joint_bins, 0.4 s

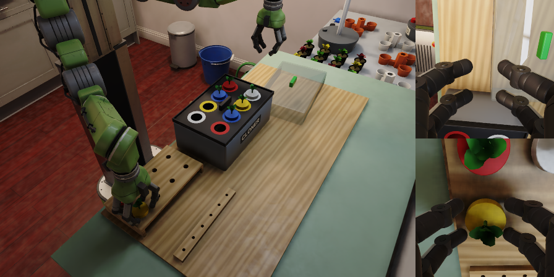R joints 25 8 35 60 133 130 18, 509 -395 71, 0 0 -100, 0 100 0, 40, tips 19 -28 147, 18 28 147, -18 28 147, -18 -28 147. L joints 15 -11 83 40 120 148 -71, 502 311 199, 0 0 -100, 100 8 0, 25, tips 19 20 146, 18 -20 146, -18 -21 146, -18 21 146. Torso joints 813. Base. Camera 934 -642 774, -43 56 -71, 82 58 -3

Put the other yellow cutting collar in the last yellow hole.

127 128 128 128 128 128 129 82 128 128 128 128 128 128 128 128 128 128 128 128 128 128 128 128 128 128 128 50 128 128 128 128 128 128 128 128 128 128 128 128 128 128 128 128
